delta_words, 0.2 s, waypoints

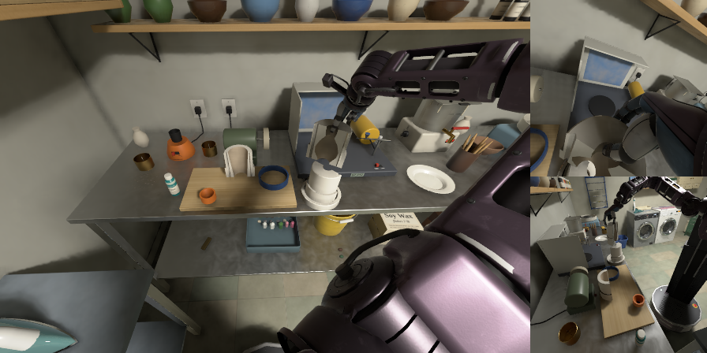R 205 281 519, -23 97 13, 50 0 87, 31, tips 12 16 105, 20 59 106, 6 60 105, -9 36 47, -18 35 42. Base. Head -40 43. Camera 572, 0 68 73, 100 0 0

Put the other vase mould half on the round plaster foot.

R right 22 away 7 cw 9 close 15t503526492i498485496m499487495r500500500l500500500 B500500500
